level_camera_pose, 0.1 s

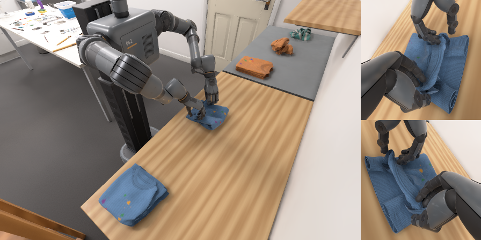R 62 692 687, -2 100 0, 100 2 -3, 26, tips 17 26 123, 25 68 124, 6 68 124, -14 68 121. L 148 692 802, 0 100 2, -22 -2 97, 26, tips 17 -26 123, 25 -68 124, 6 -68 125, -14 -68 121. Camera 733, -2 73 68, 100 3 0
R516673422498600500600502497026t500500500i500500500m500500500r500500500 L537673450500600502478498597026t500500500i500500500m500500500r500500500

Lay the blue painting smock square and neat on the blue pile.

R514673423496600500600504497025t500499500 L535673451499600504479496598025m500499500
